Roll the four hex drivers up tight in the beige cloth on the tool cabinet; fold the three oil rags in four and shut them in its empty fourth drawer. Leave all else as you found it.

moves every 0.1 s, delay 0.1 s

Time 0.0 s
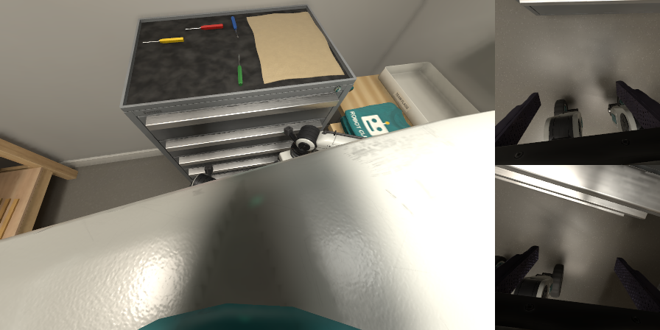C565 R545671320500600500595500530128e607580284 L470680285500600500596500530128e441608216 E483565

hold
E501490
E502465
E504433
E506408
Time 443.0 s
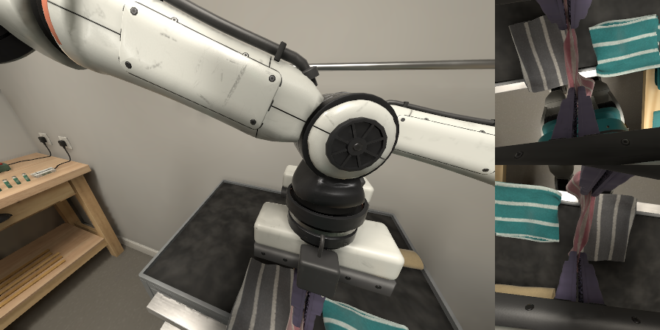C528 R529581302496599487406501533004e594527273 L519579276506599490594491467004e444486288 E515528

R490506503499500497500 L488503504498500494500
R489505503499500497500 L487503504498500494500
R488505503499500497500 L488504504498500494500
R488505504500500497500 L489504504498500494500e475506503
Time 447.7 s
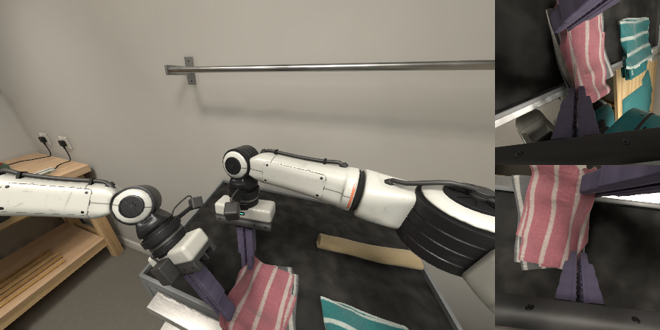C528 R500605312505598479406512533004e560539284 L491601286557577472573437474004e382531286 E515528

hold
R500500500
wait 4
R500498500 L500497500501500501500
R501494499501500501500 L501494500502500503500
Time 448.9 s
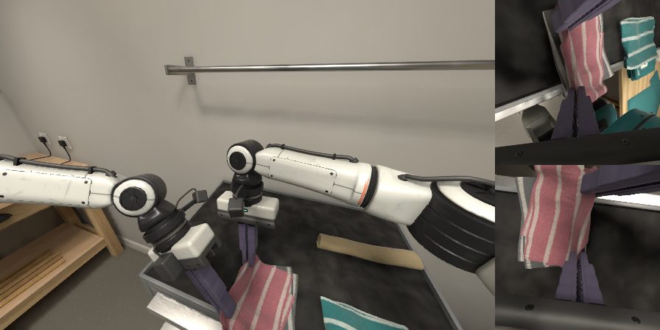C528 R502600311502598482406507533004e565535283 L492596285548584476580447472004e388522290 E515528

R504482498502500502500 L505484498504500510500
R504483499502500502500 L505483498504500510500
R504482499501500503500 L506483498504500511500
R504482499501500503500 L506483498503500511500
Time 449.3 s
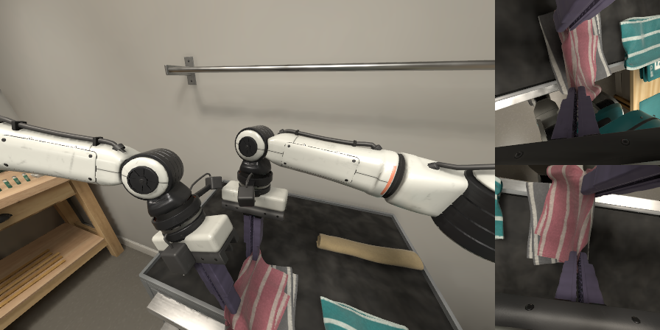C528 R504592311498599485406503533004e570531282 L494589285534592481587462469004e400509293 E515528

R503482500502500502500 L506483499503500511500
R502482500502500502500 L504484499504500510500
R500483500501500503500 L501485500504500511500
R498484501501500504500 L497487501504500511500
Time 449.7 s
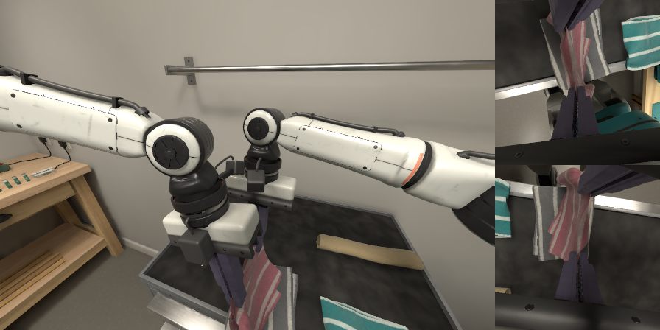C528 R505584311494599487406499533004e573528281 L496582284518598487592479468004e412499293 E515528

R493484503502500506500 L493488503504500511500
R487485505503500507500e502493498 L489488504504500512500
R483488506503500507500 L486490505504500513500
R482491507503500507500 L485492506504500512500
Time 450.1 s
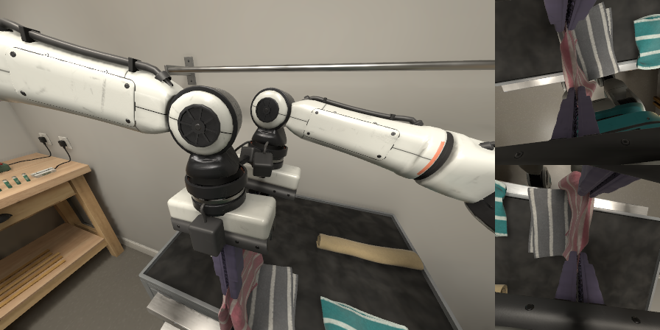C528 R502578312487599490406491533004e574527280 L493577285503600492594495467003e418494291 E515528

R482495507502500507500 L484495506504500511500
R483499507502500507500 L483498507504500510500
R482500507503500506500 L482500507503500509500e505494495
R481501506503500506500 L481501507503500508500e501495495
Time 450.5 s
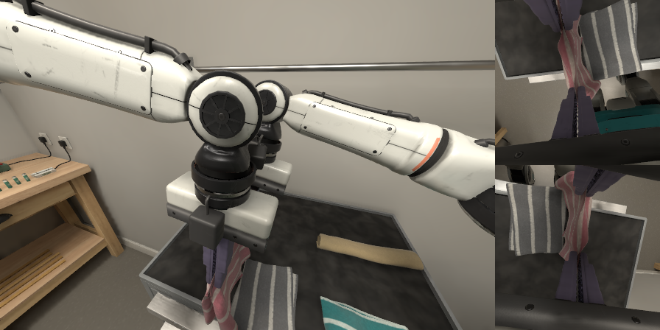C528 R493576315476597494408479532004e571528281 L485574289484599498593515467003e423489289 E515528

R480501506502500506500 L480501507503500507500e499497496
R481501507502500506500 L479501507503500508500
R481501507502500506500 L479501508503500508500
R481501507502500506500 L479501508503500508500
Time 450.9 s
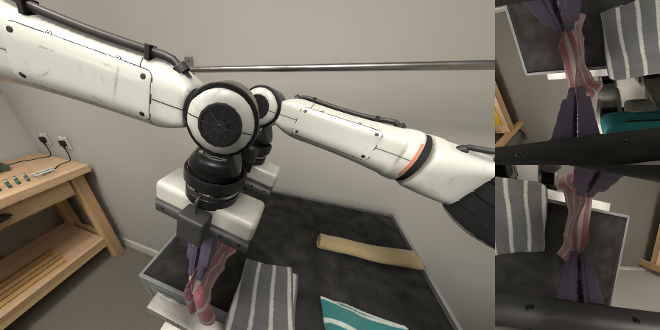C528 R484576318468595497410470532004e568530282 L476575292473596503591527468003e423488288 E515528

R481501507503500506500 L480501507502500507500
R481502506503500506500 L480502506502500506500
R482503506502500506500e494504502 L481503506502500506500
R482503506502500506500e494504502 L481504507503500507500
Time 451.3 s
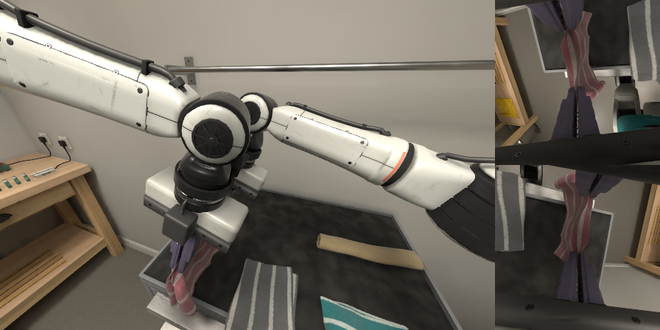C528 R477577320461592499412463530004e566532283 L468575294464593505588535469003e421489288 E515528

R482503506502500506500e494506502 L481505507502500507500
R483503506502500505500e492506502 L482504506502500506500
R487503505502500504500e496506501 L486503504502500504500
R492502503501500503500e497503501 L492502503502500503500
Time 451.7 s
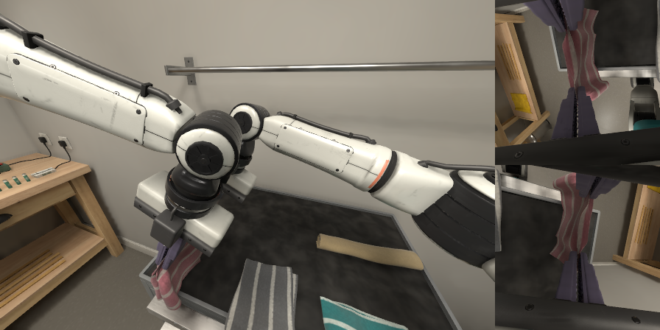C528 R468578323453588502416454529004e563535283 L459577297455589508584545471003e420489287 E515528

L497501501
hold
hold
hold
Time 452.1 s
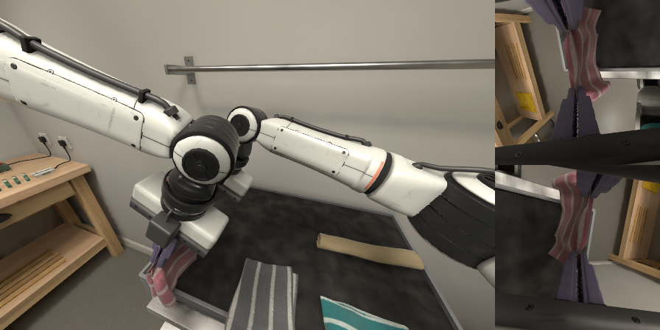C528 R467578324451587502417453529004e563535283 L458577298453588509583547471003e421489287 E515528

hold
hold
hold
hold
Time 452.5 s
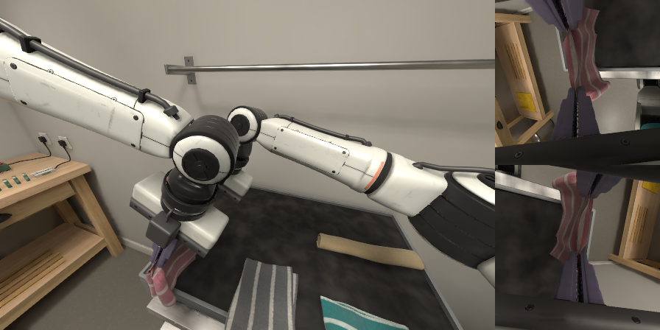C528 R467578324451587502417453529004e563535283 L458577298453588509583547471003e421489287 E515528

hold
hold
hold
hold
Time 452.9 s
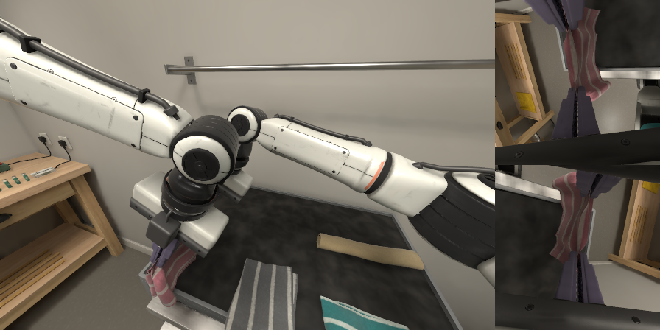C528 R467578324451587502417453529004e563535283 L458578298453588509583547471003e421489287 E515528

hold
hold
hold
hold
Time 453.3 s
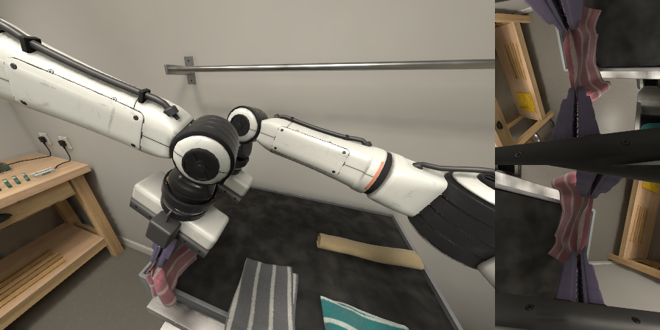C528 R467578324451587502417453529004e563535283 L458578298453588509583547471003e421489287 E515528

hold
hold
hold
hold
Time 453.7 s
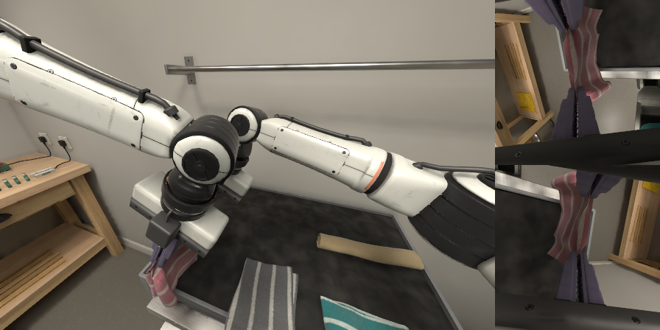C528 R467578324451587502417453529004e563535283 L458578298453588509583547471003e421489287 E515528

hold
hold
hold
hold
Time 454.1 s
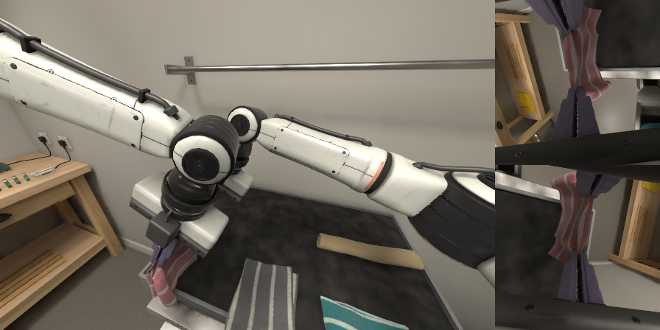C528 R467578324451587502417453529004e563535283 L458578298453588509583547471003e421489287 E515528

hold
hold
hold
hold
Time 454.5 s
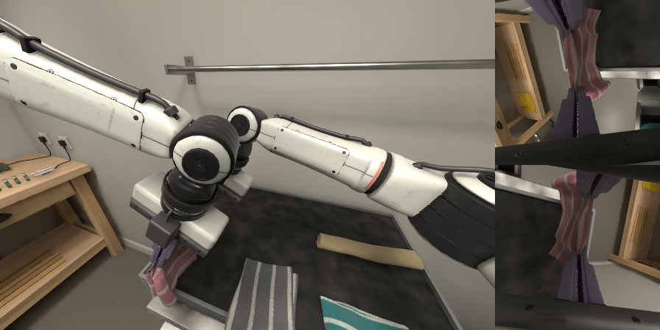C528 R467578324451587502417453529004e563535283 L458578298453588509583547471003e421489287 E515528

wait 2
R497500501500500501500 L497500501500500501500
R494499502501500502500 L495500502500500502500
R491499504502500504500 L491501504501500504500e504497499
R490499506502500506500 L490501506502500506500
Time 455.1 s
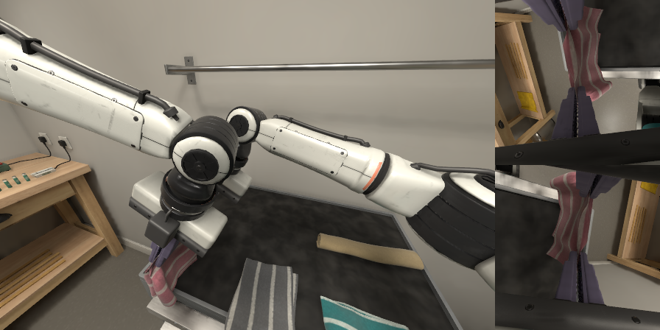C528 R466578324450587503417451529004e562535284 L457578298452587509583548471003e420489288 E515528

R493501505502501505500 L493502504502500506500
R497503503502501504500 L497505502
R499507501 L499508501501501502500
R499510501500500502500 L499509501
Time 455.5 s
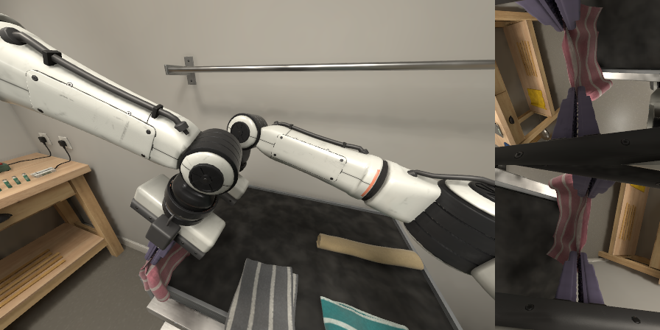C528 R463579326444582506422444528004e564539284 L454579300446583511579555472003e424489289 E515528

R500511501 L499510501500500501500
R501510501501500502500 L500511501500500501500
R502509500 L502510500501500502500
R504508498 L504508498
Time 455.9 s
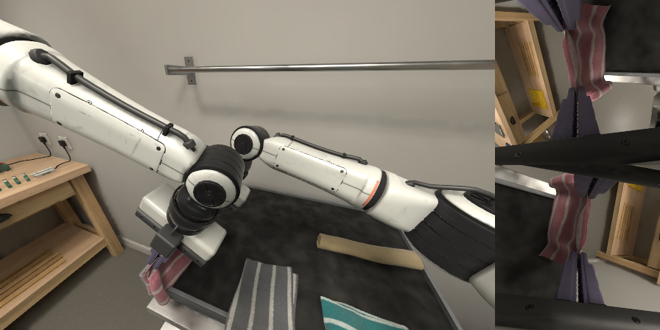C528 R463584326442581506423443527004e566543284 L454584300444582512577557472003e428490291 E515528

R507507497501500501500 L506508497500500501500
R510507497501500502500 L509508497500500501500
R511508496500499502500 L511508497501500501500
R511508496 L511507496501500501500
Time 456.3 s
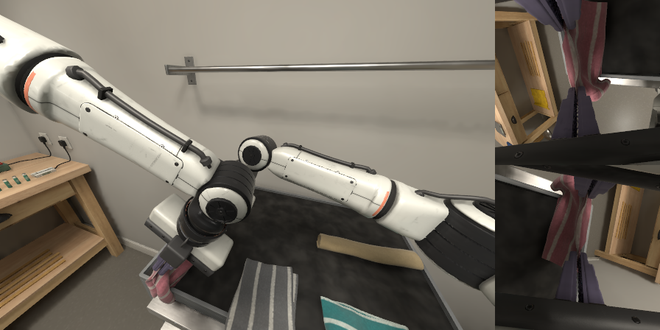C528 R466587325441580507424441527004e570545283 L456587299443581513576558473003e433491293 E515528

R509507496500500501500 L510507496500500501500
R508507497500500502500 L509507496500500501500
R509507497 L509507497500500502500
R509507497501500501500 L510507497
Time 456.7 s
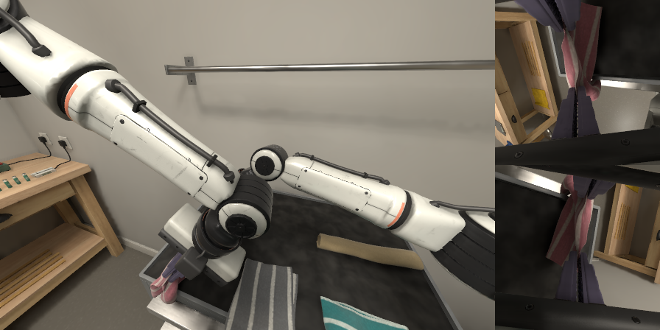C528 R470590323438578506425439526004e577550282 L461591298441580513575560473003e442493295 E515528

R509507497501500501500 L509507497501500501500
R508507496 L509506497501500501500
R507505498500500501500e509501497 L507504497
R504503499 L504502498
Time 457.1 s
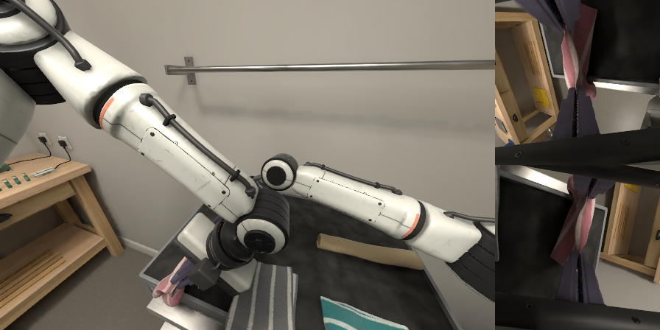C528 R474593322437578507426438526004e581551280 L465594296439578514574562474003e449494296 E515528

L502501500500500500500
R500500500
hold
hold
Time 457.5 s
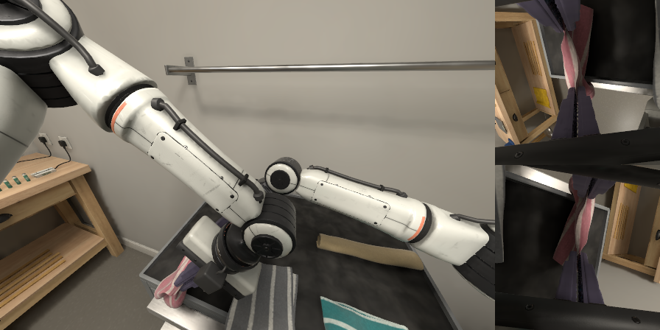C528 R475594322437577507426438526004e582552280 L466594296439578514574562474003e449495296 E515528

hold
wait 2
R501501499501500501500 L501501499
R502502499 L502502499501500501500
R504505499500500502500 L504504499501500502500
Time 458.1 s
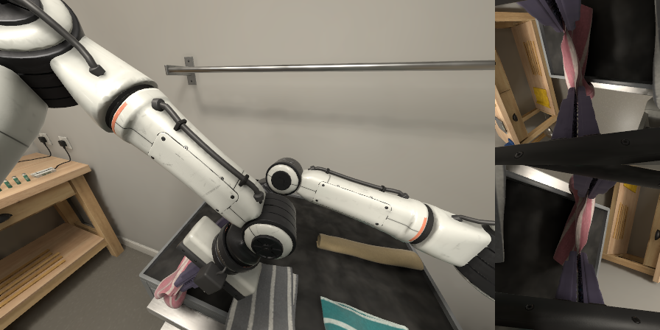C528 R475594322437577508427437525004e583552280 L466594296439578514574562474003e449495296 E515528

R505507499500500502500 L505505498501500502500
R506507498501500502500 L505506498501500502500
R506507498501500502500 L506506498501500502500e515503498
R506507498501500502500 L506506498500499502500e515504498
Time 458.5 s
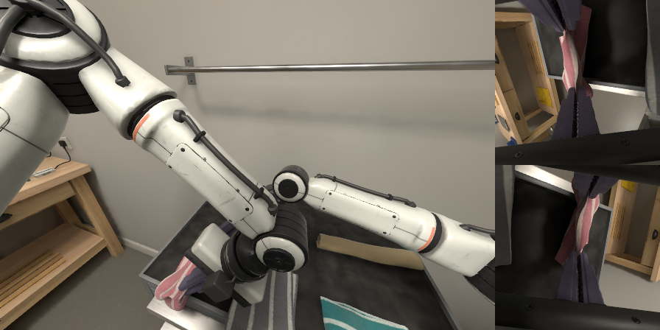C528 R478597321434575509429434525004e587555278 L469597295436575515571565475003e457496296 E515528

R505507498501500502500 L506506497500500502500e514505500
R506507498501500502500 L505506497501500502500
R505508498500500502500 L505505498501500502500
R505508498500500502500 L506506498501500502500
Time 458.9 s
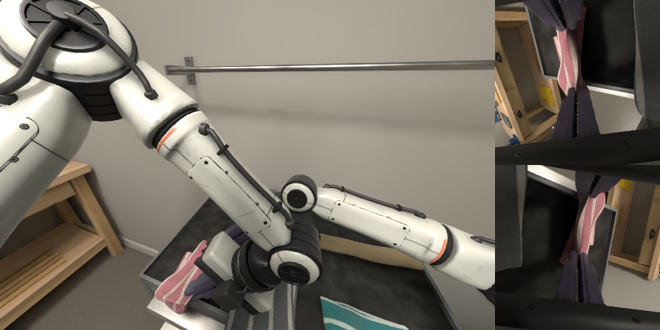C528 R480600320432573509431432524004e590559275 L471599294434573516569568476003e462499296 E515528

R505507498501500502500 L506506498501500502500
R506507498501500502500 L506506498501500502500
R506507498501500502500 L505505498501500502500
R503505499500500502500 L504504499
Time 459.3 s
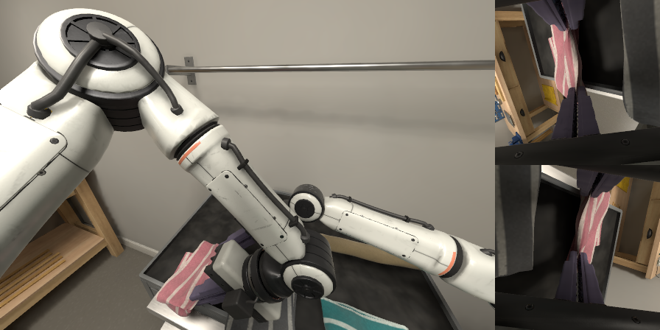C528 R482603319430571510433430524004e593561274 L474602293432571517567570477003e467501296 E515528

R502504500500500501500 L503503499
L501501500
hold
L500500500500500501500
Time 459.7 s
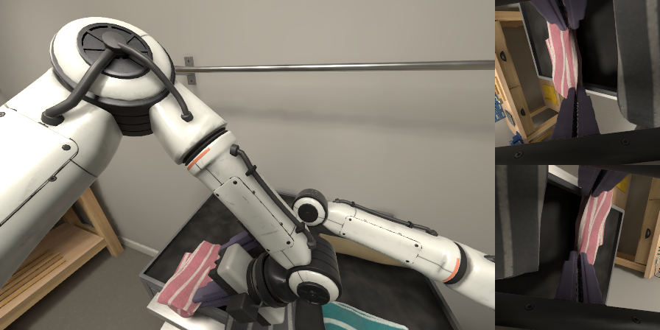C528 R483605319429570510433429523004e594563272 L475603293431571517567571477003e469502296 E515528

hold
hold
R500500500500500500510 L499499500500500500510
R499499500500500500518 L499499500500500500519
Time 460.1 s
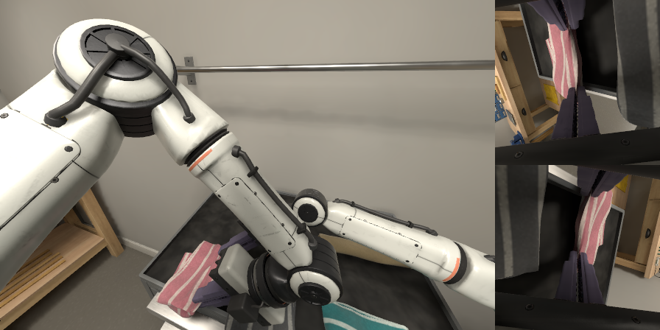C528 R483605319429570510433429523004e594563272 L474603293431570517566571477003e470503296 E515528

R499498500 L499498501
R499498500500500500524 L499498501500500499525
R499499500 L499498501
R499499500
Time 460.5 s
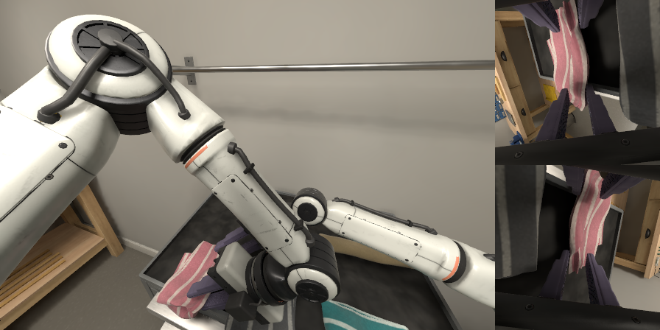C528 R483604319429570510433429523028e594563273 L474602293431571517567570477028e468502296 E515528

hold
hold
R501500500 L501500500
R503500499500500501500 L503500499500500501500
R507499497 L506499497
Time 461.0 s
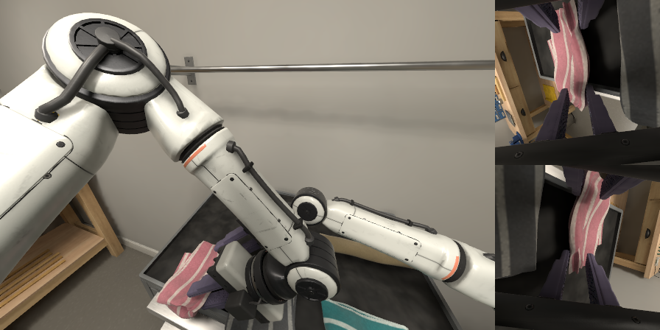C528 R483604319429570510434429523028e595563272 L475602293431570517567571477028e469502296 E515528

R510498496501500502500 L510497496500500502500
R512498496 L511496496501500502500
R512497496500500502503 L511496496501500501503
R512495496500500501500 L512494496
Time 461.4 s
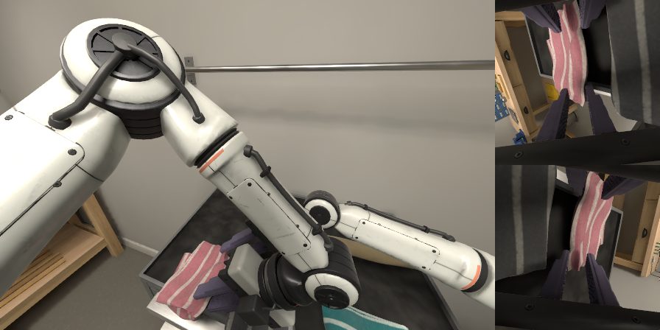C528 R488603318427568511436427523028e599564269 L479600291429569517565573477028e473503294 E515528

R512494496500499499500 L514492496
R514490496 L514489496499500499500
R515487496499500497503e508486498 L513487497499500497505
R517483497497500494500e506479501 L510482499498500493500
